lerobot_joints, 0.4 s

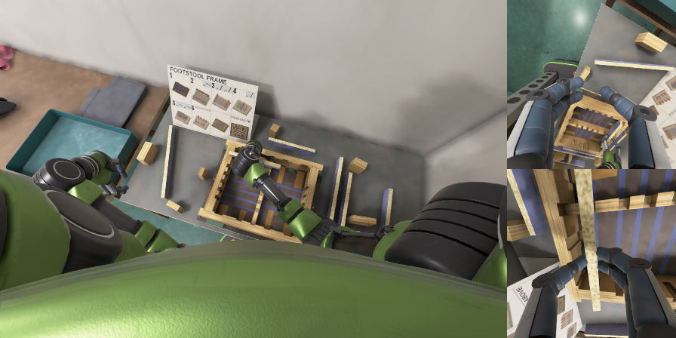R joints -41 0 87 -47 -64 -110, 472 -6 905, 17 -6 -98, -94 28 -18, 10, tips 0 -13 145, 12 14 146, -12 14 147. L joints 52 -14 140 30 -97 141, 303 418 1114, 0 0 -100, 100 3 0, 24, tips 0 21 146, 12 -20 146, -12 -20 146. Torso joints 799. Base. Head 0 69. Camera 87 0 1778, 36 0 -93, 0 -100 0
{"right_j1.pos": -40.9, "right_j2.pos": 0.0, "right_j3.pos": 87.2, "right_j4.pos": -46.8, "right_j5.pos": -63.8, "right_j6.pos": -110.0, "right_grip.pos": 8, "right_thumb_x.pos": 0.0, "right_thumb_y.pos": -13.3, "right_thumb_z.pos": 144.8, "right_index_x.pos": 11.5, "right_index_y.pos": 13.8, "right_index_z.pos": 146.0, "right_middle_x.pos": -11.5, "right_middle_y.pos": 13.5, "right_middle_z.pos": 146.6, "left_j1.pos": 52.3, "left_j2.pos": -13.9, "left_j3.pos": 139.7, "left_j4.pos": 30.0, "left_j5.pos": -96.5, "left_j6.pos": 141.0, "left_grip.pos": 19, "left_thumb_x.pos": 0.0, "left_thumb_y.pos": 21.4, "left_thumb_z.pos": 145.8, "left_index_x.pos": 11.5, "left_index_y.pos": -19.6, "left_index_z.pos": 146.5, "left_middle_x.pos": -11.5, "left_middle_y.pos": -19.7, "left_middle_z.pos": 146.3, "t1.pos": 798.7, "forward.pos": 0.0, "left.pos": 0.0, "turn_left.pos": 0.0, "pan.pos": -0.1, "tilt.pos": 68.8}

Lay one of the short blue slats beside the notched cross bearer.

{"right_j1.pos": -37.6, "right_j2.pos": 1.6, "right_j3.pos": 87.1, "right_j4.pos": -38.4, "right_j5.pos": -64.9, "right_j6.pos": -116.3, "right_grip.pos": 0, "right_thumb_x.pos": 0.0, "right_thumb_y.pos": 7.7, "right_thumb_z.pos": 134.9, "right_index_x.pos": 11.5, "right_index_y.pos": -4.7, "right_index_z.pos": 137.3, "right_middle_x.pos": -11.5, "right_middle_y.pos": -7.2, "right_middle_z.pos": 136.8, "left_j1.pos": 52.3, "left_j2.pos": -13.8, "left_j3.pos": 139.7, "left_j4.pos": 30.0, "left_j5.pos": -96.6, "left_j6.pos": 141.0, "left_grip.pos": 19, "left_thumb_x.pos": 0.0, "left_thumb_y.pos": 21.4, "left_thumb_z.pos": 145.8, "left_index_x.pos": 11.5, "left_index_y.pos": -19.7, "left_index_z.pos": 146.4, "left_middle_x.pos": -11.5, "left_middle_y.pos": -19.9, "left_middle_z.pos": 146.3, "t1.pos": 798.7, "forward.pos": 0.2, "left.pos": 0.0, "turn_left.pos": 0.0, "pan.pos": -0.1, "tilt.pos": 68.7}
